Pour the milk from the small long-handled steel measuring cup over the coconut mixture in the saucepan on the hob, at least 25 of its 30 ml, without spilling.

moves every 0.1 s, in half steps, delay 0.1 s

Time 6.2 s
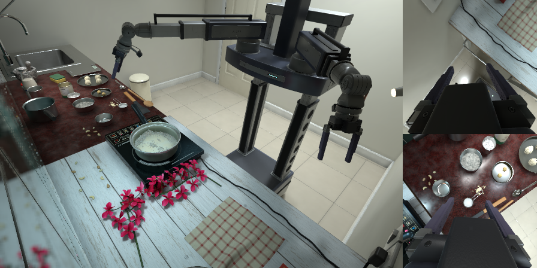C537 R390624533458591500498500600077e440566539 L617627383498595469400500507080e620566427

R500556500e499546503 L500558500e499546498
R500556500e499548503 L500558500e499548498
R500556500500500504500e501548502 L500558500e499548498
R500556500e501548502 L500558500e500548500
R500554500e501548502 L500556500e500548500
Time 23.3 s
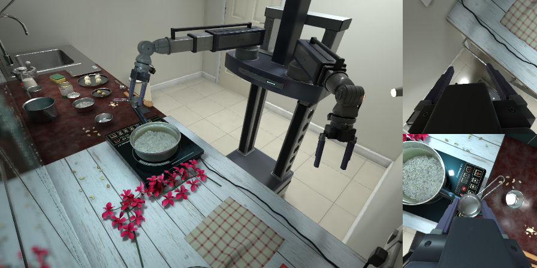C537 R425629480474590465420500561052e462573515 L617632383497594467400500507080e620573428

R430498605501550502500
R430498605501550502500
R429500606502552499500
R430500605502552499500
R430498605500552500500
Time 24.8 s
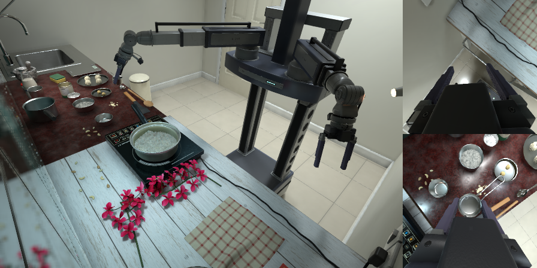C537 R389629533456590499498500600052e441573540 L617632383498594467400500507080e620573428

hold
hold
hold
R501498497
hold
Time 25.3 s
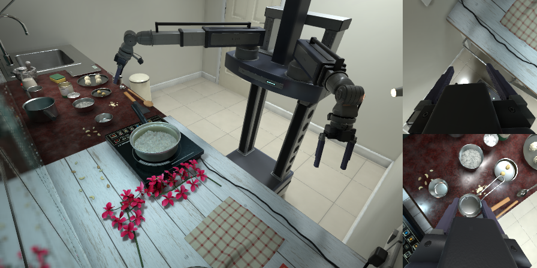C537 R390629533456590499498500600052e441573540 L617632383498594467400500507080e620573428

hold
hold
R500500500 L500502500
R500510500e501512497 L500510500e500512500
R500522500e501524497 L500522500e500524500
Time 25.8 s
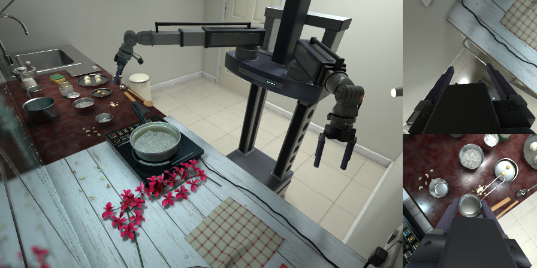C537 R390629533456590499498500600052e441573540 L617632383498594467400500507080e620573428

R502536499e501536497 L500536500e500536500
R500546500e499544498 L500548500e500544496
R500556500e495548498 L500558500e500548494
R500558500e493548498 L500560500e499548492
R500558500501500502500e496548500 L500560500e500548494
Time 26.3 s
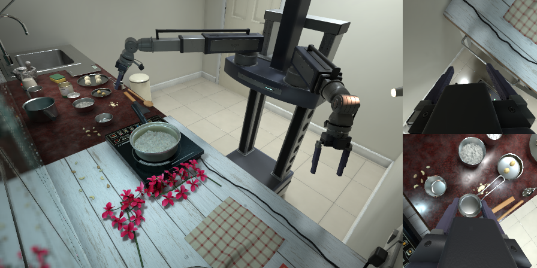C537 R390640533457590499498500600052e441585539 L617643383498595468400500507080e620585428

R501554502e497548499 L500556500e499548498
R501556502e498548501 L502558499e499548498
R500554500e500548500 L502556499e500548500
R500556500e497546499 L500558500e499546498
R502556499e497548499 L500558500e499548498
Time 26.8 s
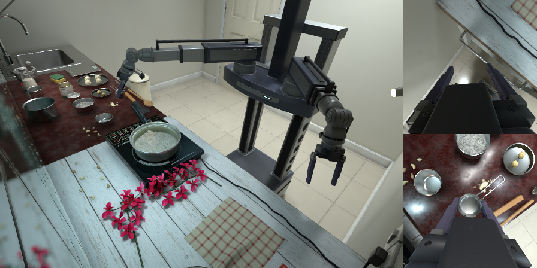C537 R390653533458591499498500600052e440597539 L617655383498595469400500507080e620597427

R500556500e498548501 L501558502e499548498
R500554500e500548500 L501556502e500548500
R500556500e500548500 L500558500e500548500
R502556499e500548500 L500556500e499548498
R500550500e502548499 L500552500e500548500
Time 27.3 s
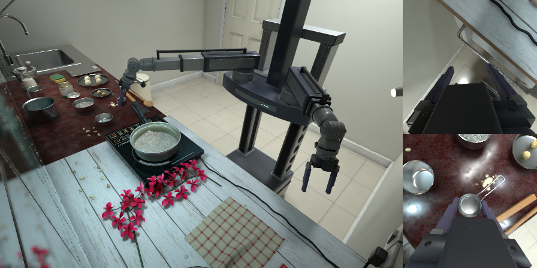C537 R390665533458591499498500600052e440609539 L617668383498595469400500507080e620609427

R500540500e509546501 L500542500e501546508
R500526500e507530502 L500528500e500530504
hold
hold
hold
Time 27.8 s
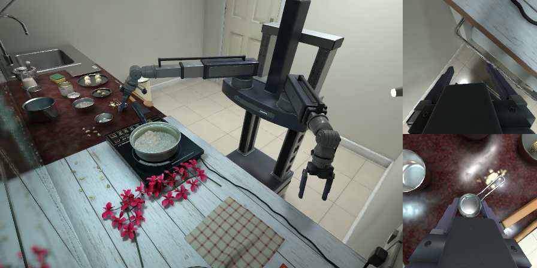C537 R390672533456590499498500600052e442616539 L617675383498594467400500507080e620616428

hold
R500498500500500500524
hold
hold
hold
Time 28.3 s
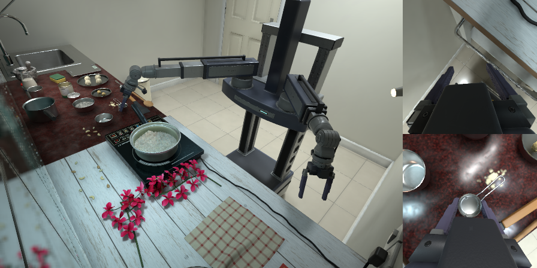C537 R390672533456590499498500600061e442616539 L617675383498594467400500507080e620616428

hold
hold
hold
hold
R501496502 L500496500
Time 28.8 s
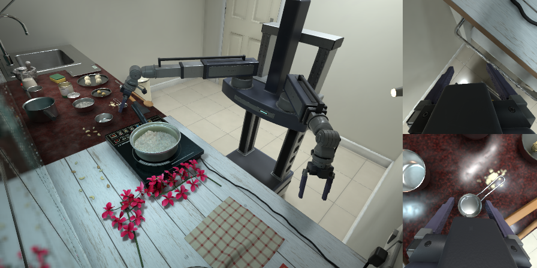C537 R390672533456590499498500600076e442616539 L617675383498594467400500507080e620616428

R501488502e500488500 L500488500e500488500
R500472500e500472500 L500472500e500472500
R500454500e502460499 L500454500e501460502
R500440500e506452500 L500440500e500452506
R500436500e509452501 L500436500e501452508
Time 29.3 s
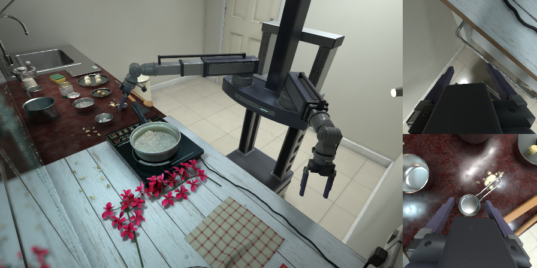C537 R390666533456590499498500600076e442609540 L617669383497594467400500507080e620609429

R500440500e504452500 L500440500e501452504
R500440500e502452499 L500440500e501452502
R500444500e500454500 L500442500e500454500
R500448500e496452500 L502448499e501452497
R500462500e491458499 L500460500e499458492
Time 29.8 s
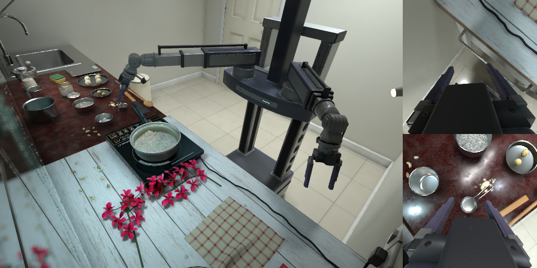C537 R390652533455589499498500600076e442596540 L617655383497594466400500507080e620596429

R500480500 L500478500
hold
R500500500
hold
hold
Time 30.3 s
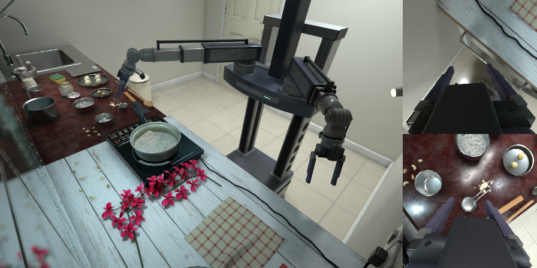C537 R390650533456590499498500600076e441593539 L617653383498594467400500507080e620593428

hold
hold
hold
hold
hold
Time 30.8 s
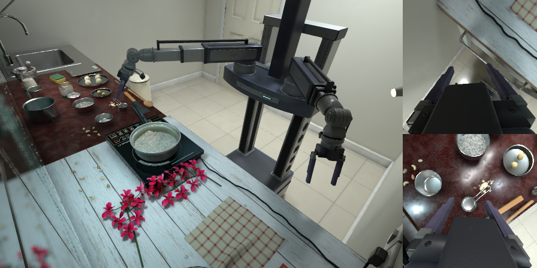C537 R390650533456590499498500600076e441593539 L617653383498594467400500507080e620593428

hold
hold
hold
hold
hold
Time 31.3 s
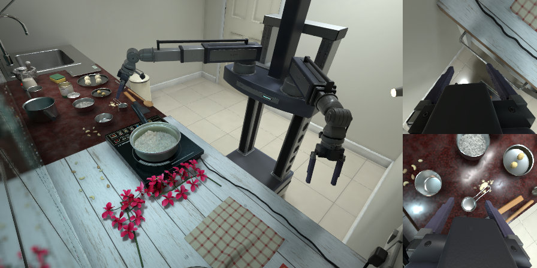C537 R390650533456590499498500600076e441593539 L617653383498594467400500507080e620593428

hold
hold
hold
hold
hold
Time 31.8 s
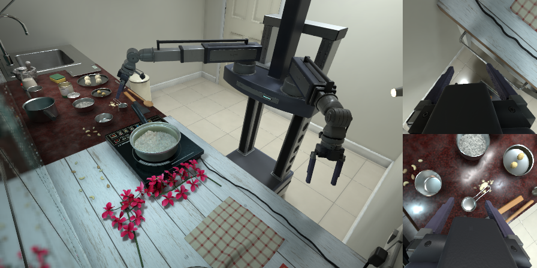C537 R390650533456590499498500600076e441593539 L617653383498594467400500507080e620593428

done
